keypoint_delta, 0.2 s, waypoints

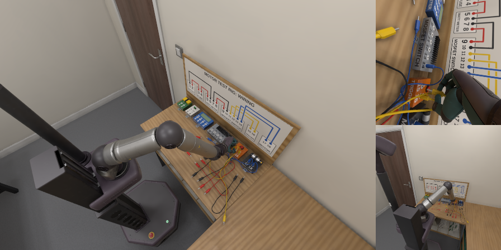R 228 949 517, 75 66 -4, 5 0 100, 2, tips 17 34 106, 19 56 108, 7 46 62, -10 43 55, -22 42 50. Base. Camera 1862, -6 80 60, 100 7 0

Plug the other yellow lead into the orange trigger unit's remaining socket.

R508520490521472551512472542t502513494i503488493m500500500r500500500l500500500
